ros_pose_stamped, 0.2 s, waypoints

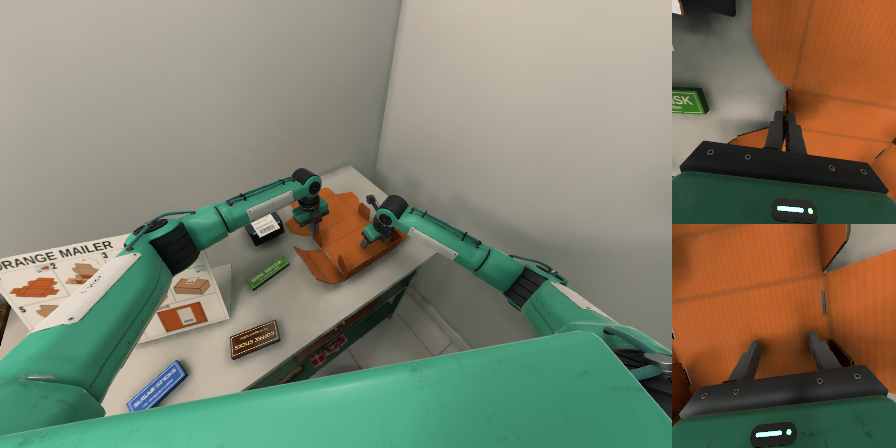R 601 -214 17, 24 12 -96, 46 -89 0, 66. L 643 -13 51, -10 -4 -99, 44 -90 -1, 6. Base. Head -9 49. Camera 131 -13 673, 65 -10 -75, -15 -99 0
right_pose: {position: {x: 0.6011, y: -0.2145, z: 0.0168}, orientation: {x: -0.963, y: -0.233, z: -0.130, w: 0.031}}
right_gripper: {position: 0.0657}
left_pose: {position: {x: 0.6431, y: -0.0132, z: 0.0510}, orientation: {x: 0.973, y: 0.227, z: -0.053, w: 0.008}}
left_gripper: {position: 0.0056}
base: {forward: 0.0000, left: 0.0000, turn_left: 0.000}
head: {pan: -0.152, tilt: 0.848}

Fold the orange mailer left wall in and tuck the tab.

right_pose: {position: {x: 0.6000, y: -0.2146, z: 0.0060}, orientation: {x: -0.966, y: -0.226, z: -0.127, w: 0.026}}
right_gripper: {position: 0.0658}
left_pose: {position: {x: 0.6439, y: -0.0143, z: 0.0498}, orientation: {x: 0.973, y: 0.227, z: -0.048, w: 0.012}}
left_gripper: {position: 0.0012}
base: {forward: 0.0000, left: 0.0001, turn_left: 0.000}
head: {pan: -0.155, tilt: 0.848}
